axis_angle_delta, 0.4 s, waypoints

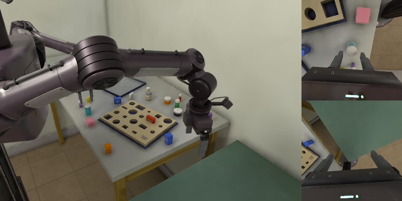R 629 -166 261, 0 0 -100, 0 -100 0, 110. L 231 456 93, 0 0 -100, -94 -35 0, 50. Base. Camera 361 -721 771, 17 84 -51, 98 -19 2

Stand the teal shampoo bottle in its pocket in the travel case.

right position: 0.0 0.0 0.0
left position: 0.0 -0.1 -2.0
